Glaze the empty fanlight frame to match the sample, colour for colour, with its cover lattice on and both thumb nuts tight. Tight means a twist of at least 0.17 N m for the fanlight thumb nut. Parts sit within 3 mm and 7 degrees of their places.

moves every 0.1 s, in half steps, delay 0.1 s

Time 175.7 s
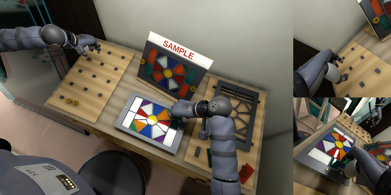C565 R529666305496600494409499542009t515530624i516564625m507543569r490541561l478540555e550632224 L433647381500600500443500418025t515481624i515425626m506457574r490460566l479461559e341591340

Rm499500502r500499503l500500502
R500498500i500501501r500500501
R500496500m500500502l501500502
R503486497500498500500i500499500m500500502
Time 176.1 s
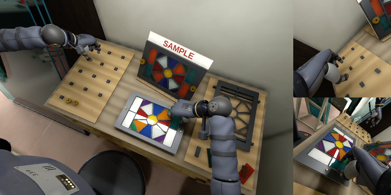C565 R529665305496600494409499542015t515526624i515569626m506543572r490540566l478539557e550632224 L433647381500600500443500418025t515481624i515425626m506457574r490460566l479461559e341591340

R509472489500496500500m500500502l500500502
R526470467502490499500
R549480440504482499500m500501501l500500501e522474454
R570490417504476499500
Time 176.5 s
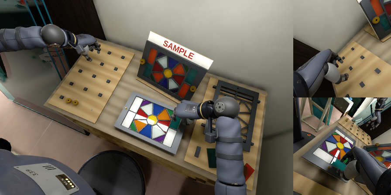C565 R533660300497600495407499537015t515526624i515568625m506543573r490540566l478539559e551630222 L433647381500600500443500418025t515481624i515425626m506457574r490460566l479461559e341591340

R580494404504474499500
R582500401504472499500
R578502404504472499500
R571502415503474497500
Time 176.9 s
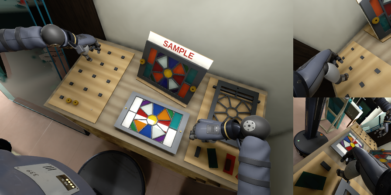C565 R550660280498600498402499518015t515526624i515568625m506544574r490540566l479539560e556624208 L433646381500600500443500418025t515481624i515425626m506457574r490460566l479461559e341591340

R560506426501478498500
R543512448499484498500
R525522470500492500500
R511522486
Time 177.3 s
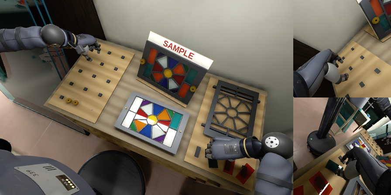C565 R561661266500600500400500504015t515526624i515568625m506544574r490540566l479539560e557620199 L433646381500600500443500418025t515481624i515425626m506457574r490460566l479461559e341591340

hold
hold
hold
hold
R498508501t501495500i500505500
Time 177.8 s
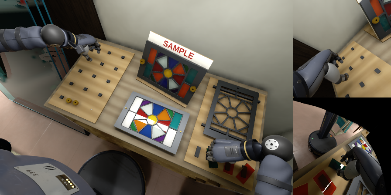C565 R562663265500600500400500503015t515526624i515568625m506544574r490540566l479539560e556621198 L433647381500600500443500418025t515481624i515425626m506457574r490460566l479461559e341591340

R498514501t501494500i500506500
R498516501
R498512501t500498500
R500506500
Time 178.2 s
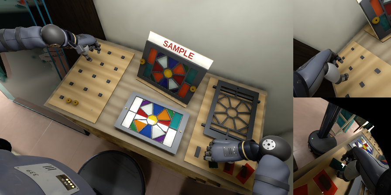C565 R562666266500600500400500503024t515520624i515573625m506544574r490540566l479539560e556622198 L433647381500600500443500418025t515481624i515425626m506457574r490460566l479461559e341591340

hold
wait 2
Rt500505500i500495500
hold
Ri500495500
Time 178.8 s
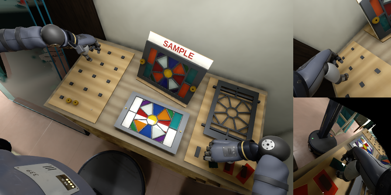C565 R562667266500600500400500503023t515521624i515573625m506544574r490540566l479539560e556622198 L433647381500600500443500418025t515481624i515425626m506457574r490460566l479461559e341591340

Rt500504500i500495500
Ri500495500
Rt500504500i500495500
Rt500502500i500497499
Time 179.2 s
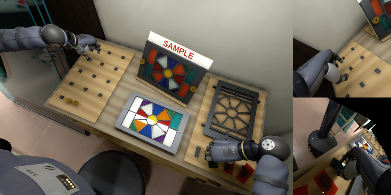C565 R562667266500600500400500503015t515525624i515567626m506544574r490540566l479539560e556622198 L433647381500600500443500418025t515481624i515425626m506457574r490460566l479461559e341591340

Rt500506499i501493498m500500498r500500498l500500498
Rt500509498i501491497m500500497r500500497
R500500500t500509498i501491498m500500497l501500497
Rt501508498i501491498m500500497r500500497
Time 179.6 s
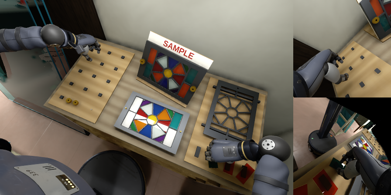C565 R562666266500600500400500503009t515529624i516563625m506544572r490540564l478539558e556622198 L433647381500600500443500418025t515481624i515425626m506457574r490460566l479461559e341591340

R500498500t501509498i501490498m500500497r500500497l501501498
R500496500t501510497i502489497m500500497l500500498
R500496500t501511497m500500497r500500497l500500498
R500492500
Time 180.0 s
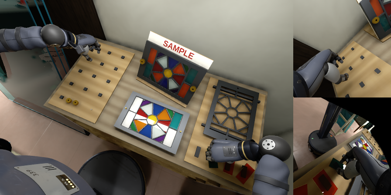C565 R562666266500600500400500503009t515529624i516562625m506544568r491540561l479540555e556622198 L433647381500600500443500418025t515481624i515425626m506457574r490460566l479461559e341591340

R500486500i501490496m500500497r500501497l500501498
R500480500
R500474500m500500497r499501498l500501498
R500478500
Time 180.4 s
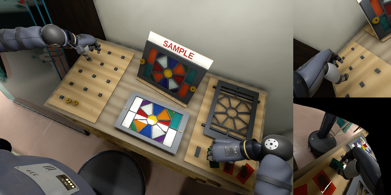C565 R562663266500600500400500503009t515529624i516562625m507544565r491541558l479540553e556621198 L433647381500600500443500418025t515481624i515425626m506457574r490460566l479461559e341591340

R500488500
Rm500501499r500501499l500501499
hold
hold
R487488506
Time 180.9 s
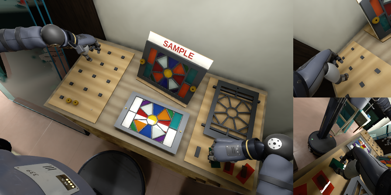C565 R562660266500600500400500503009t515529624i516562625m507545563r490542556l478542551e557620198 L433647381500600500443500418025t515481624i515425626m506457574r490460566l479461559e341591340

R468478513500502500500
R438480529498508499500
R411488545498512501500e498510513
R393494554498514501500e496516522
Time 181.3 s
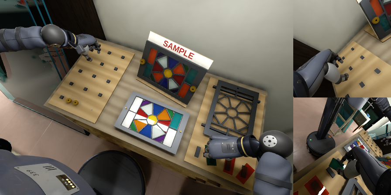C565 R555657269500600499400500506009t515529624i516562625m507545563r490542556l478542551e557620199 L433646381500600500443500418025t515481624i515425626m506457574r490460566l479461559e341591340

R384496559498516501500e494522531
R378498561499518502500
R378500561499518502500
R378500561499516502500
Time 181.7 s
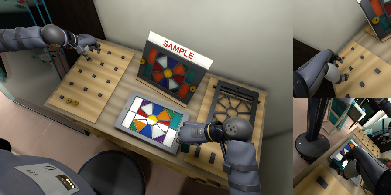C565 R531656281500600497401500517009t515529624i516562625m507545563r490542556l478542551e555625206 L433647381499600500443500418025t515481624i515425626m506457574r490460566l479461559e341591340

R378500561498516501500
R378498561498516501500
R380500560499516502500
R383502557499516502500
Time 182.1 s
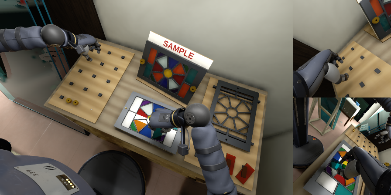C565 R504656294499600495404501529009t515529624i516562625m507545563r490542556l478542551e551632221 L433647381499600500443500418025t515481624i515425626m506457574r490460566l479461559e341591340

R391504555498516501500
R405508546498514501500
R426516538500510500500
R457526523502506499500
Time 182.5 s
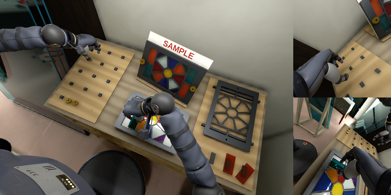C565 R481657305498600493408501539009t515529624i516562625m507545563r490542556l478542551e542637238 L433647381500600500443500418025t515481624i515425626m506457574r490460566l479461559e341591340

R484530509
R498522501
hold
hold
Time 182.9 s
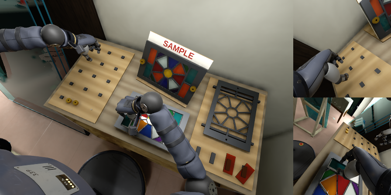C565 R475663308498600493409501542009t515529624i516562625m507545563r490542556l478542551e538640240 L433647381500600500443500418025t515481624i515425626m506457574r490460566l479461559e341591340

hold
R500504500
R498508499
R498510499
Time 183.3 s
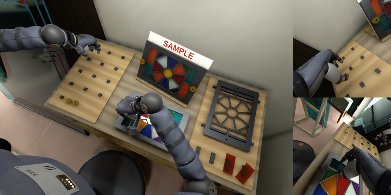C565 R475663308498600494409501542009t515529624i516562625m507545563r490542556l478542551e538641240 L433647381500600500443500418025t515481624i515425626m506457574r490460566l479461559e341591340

R500508500
R500506500
R500504500
hold
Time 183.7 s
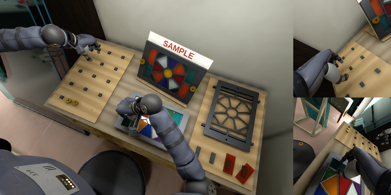C565 R475665308498600494409501542009t515529624i516562625m507545563r490542556l478542551e538641240 L433647381500600500443500418025t515481624i515425626m506457574r490460566l479461559e341591340

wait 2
Rt501510497i501491497m500500501r500501500
Rt500504499i500497499m500500502r500500503l501499503
Rt500499500i499504500m500499506r500498508l501498507
Rt500496501i499506501m500499506r500498506l500498505
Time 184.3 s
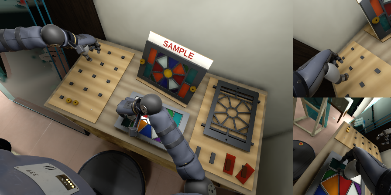C565 R475665308498600494409501542009t515529624i516562625m507545564r490542558l479541553e538641240 L433647381500600500443500418025t515481624i515425626m506457574r490460566l479461559e341591340

Ri499507501
Rt500497500i500503500r500500502l500500502
R500498500m500500502
R502494499r500500502
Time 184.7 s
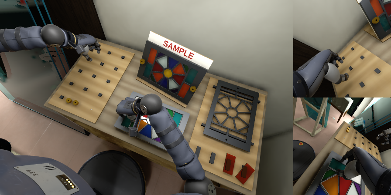C565 R474665308498600494409501542016t515526624i515568625m507544570r490540564l478539558e538641240 L433647381500600500443500418025t515481624i515425626m506457574r490460566l479461559e341591340

R507486496m500500502r500500502l500500501
R518476491m500500502
R542476479m500500502
R575482464m499500502
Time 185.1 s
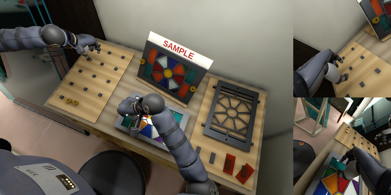C565 R477662306498600494409501542016t515525624i515568625m507544572r490540566l478540559e539640239 L433647381500600500443500418025t515481624i515425626m506457574r490460566l479461559e341591340

R603490451502500499500
R617494443m500500501
R621498442m500500501
R623498441502500499500
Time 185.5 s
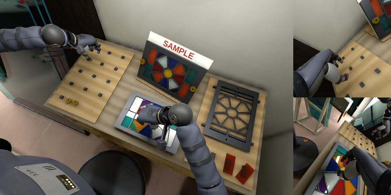C565 R500660296498600495409500542016t515525624i516568625m506544574r490540566l478540559e548635223 L433646381500600500443500418025t515481624i515425626m506457574r490460566l479461559e341591340

R623500441
R623500441
R623500441501498498500
R623500443
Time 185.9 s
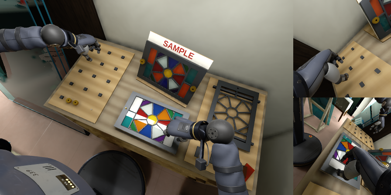C565 R527659284498600497409500542016t515525624i516568625m506543574r490540566l478540559e554628203 L433646381500600500443500418025t515481624i515425626m506457574r490460566l479461559e341591340

R621500444
R621502442502500499500e507462458
R619502443
R617502445501498498500
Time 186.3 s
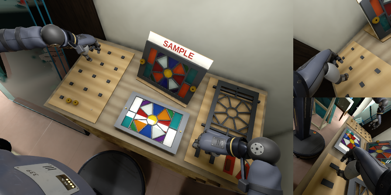C565 R553660271499600499409499541016t515525624i516568625m506543574r490540566l478540559e556620192 L433647381500600500443500418025t515481624i515425626m506457574r490460566l479461559e341591340

R604504451
R588506458
R564512469499500498500
R537520483
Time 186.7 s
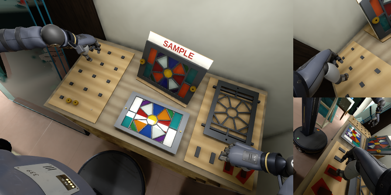C565 R575661261499600500409499541016t515525624i516568625m506543574r490540566l478540559e556616190 L433647381500600500443500418025t515481624i515425626m506457574r490460566l479461559e341591340

R517520493
hold
hold
hold
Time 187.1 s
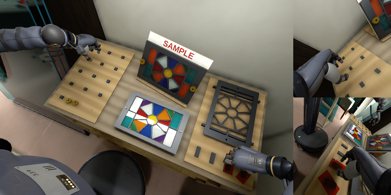C565 R578664260500600500409500541016t515525624i516569625m506543574r490540566l478540559e556617191 L433647381500600500443500418025t515481624i515425626m506457574r490460566l479461559e341591340

hold
R499506502t500494500i500505500
R499514502
R498516501
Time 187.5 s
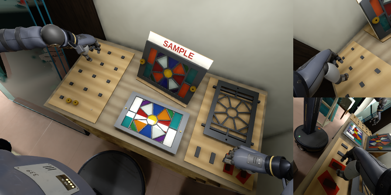C565 R578664260500600500409500541020t515523624i516571625m506544574r490540566l478540559e556617191 L433646381500600500443500418025t515481624i515425626m506457574r490460566l479461559e341591340

R498512501
hold
R500502500
hold
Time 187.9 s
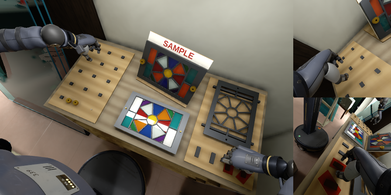C565 R578667260500600500409500541024t515520624i516573625m506544574r490540566l478540559e556618191 L433647381500600500443500418025t515481624i515425626m506457574r490460566l479461559e341591340

hold
Rt500504500i500497500
Rt500505500
Ri500496500
Rt500504500i500497500
Rt500503500i500497500
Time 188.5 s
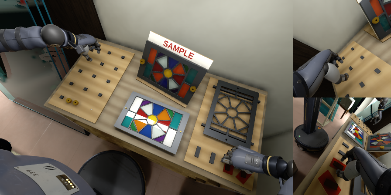C565 R578667260500600500409500541018t515524624i516571625m506544574r490540566l478540559e556618191 L433647381500600500443500418025t515481624i515425626m506457574r490460566l479461559e341591340

Rt500503500i499497500
Rt499504500i499497500
Rt500499500i500496500
Rt500502500i500498500
Rt501506498i501494498m500500498r500500499l501500499
Rt501509498i501492498m500500497r500500497l501500498
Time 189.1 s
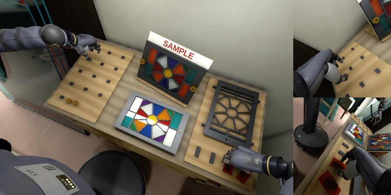C565 R578666260500600500409500541014t515526624i515567625m506544574r490540566l478540559e556618191 L433647381500600500443500418025t515481624i515425626m506457574r490460566l479461559e341591340

Rt501509498i501492498m500500497l501500497
R500500500t500507499i500493499m500500497r500500497
R500498500t500508498i501492498m500500497r500500497l500500498
Rt500509498i501491498m500500497r500500497l500500498
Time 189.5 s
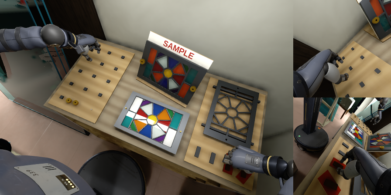C565 R578666260500600500409500541008t516530624i516564625m506544571r490540563l479540556e556618191 L433647381500600500443500418025t515481624i515425626m506457574r490460566l479461559e341591340

R500496500t501510497m500500497r500500497l500500498
R500494500i501491497m500500497r500500497l500501498
R500488500
R500484500m500500497r500501498l500501498
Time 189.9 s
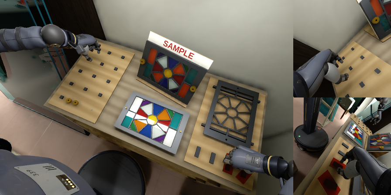C565 R578666260500600500409500541008t515531624i516563625m506544567r490540559l479540554e556618191 L433647381500600500443500418025t515481624i515425626m506457574r490460566l479461559e341591340

R500476500
R499474498
R499482498m500501499r499501499l500501499
hold
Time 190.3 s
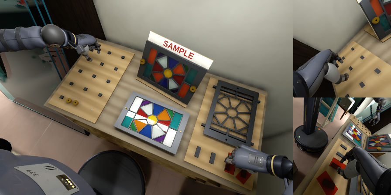C565 R578661260500600500409500541008t516531624i515564625m506544564r491541557l478541552e556617191 L433647381500600500443500418025t515481624i515425626m506457574r490460566l479461559e341591340

hold
R500500500r500502499
R498498501
R489488505
R474478512
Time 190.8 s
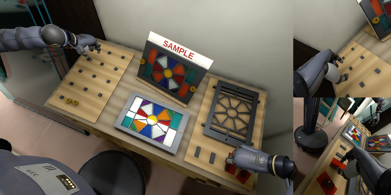C565 R577660260500600500409500541009t516531624i515564625m506545563r490543556l478542551e557616191 L433647381500600500443500418025t515481624i515425626m506457574r490460566l479461559e341591340

R445478526
R416486539e498500494
R396494549498500501500e498506501
R387498554e498516513
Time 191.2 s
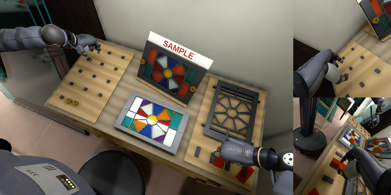C565 R564656266500600499409501541009t516531624i515564625m506545563r490543556l478542551e556616190 L433646381500600500443500418025t515481624i515425626m506457574r490460566l479461559e341591340

R383500555e498524528
R383500555498500501500e497526534
R388502553
R396502549
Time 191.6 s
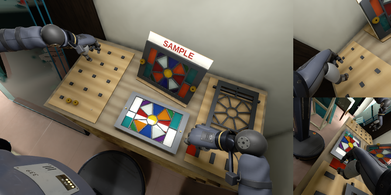C565 R538657278501600497409502540009t516531624i515564625m506545563r490543556l478542551e556620195 L433646381500600500443500418025t515481624i515425626m506457574r490460566l479461559e341591340

R412510540501502502500
R432516532
R461526518
R485530506500500500500
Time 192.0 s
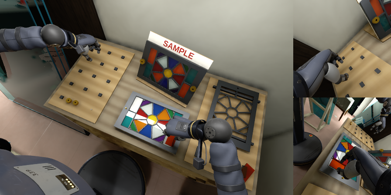C565 R521659286500600497409501541009t516531624i515564625m506545563r490543556l478542551e554627204 L433647381500600500443500418025t515481624i515425626m506457574r490460566l479461559e341591340

R498522501
hold
hold
hold
R500504500
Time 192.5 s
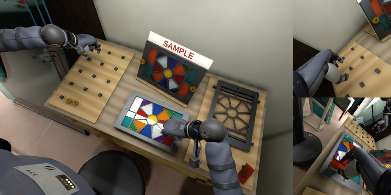C565 R520663286500600497409501541009t516531624i515564625m506545563r490543556l478542551e553629205 L433647381500600500443500418025t515481624i515425626m506457574r490460566l479461559e341591340

R502510499
R502512499
R500510500
R498506501
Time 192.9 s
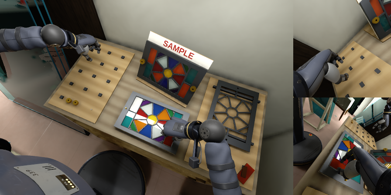C565 R521665287500600497409501541009t516531624i515564625m506545563r490543556l478542551e553629204 L433647381500600500443500418025t515481624i515425626m506457574r490460566l479461559e341591340

R500504500
hold
hold
hold
Rt500508498i501492498r500500501
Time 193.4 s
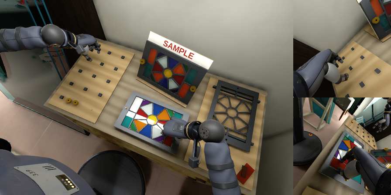C565 R521666287500600497409501541009t516531624i515564625m506545563r490543556l478542551e553630204 L433647381500600500443500418025t515481624i515425626m506457574r490460566l479461559e341591340

Rt500503499i501497499m500501503r500499502l500499501
Rt500496500i500503500m500497506r500499505l500499504
Rt500494501i500505501m500499506r500498505l501498505
Rt499494501i499506501r500499504
Ri499503501m500500503l500500502
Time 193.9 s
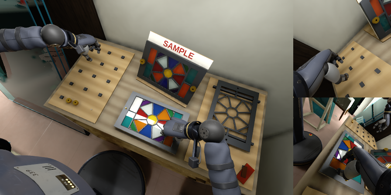C565 R521666287500600497409501541013t515527624i516567625m506543569r490541561l478540556e553630204 L433647381500600500443500418025t515481624i515425626m506457574r490460566l479461559e341591340

R499498498t500497500m500500502r500500502l500500502
R500496500t500498500m500500502r500500502
R504486499t500499500i500500499m500500502r500500502l500500502
R513474494500502500500t500501500m500500502r500500502
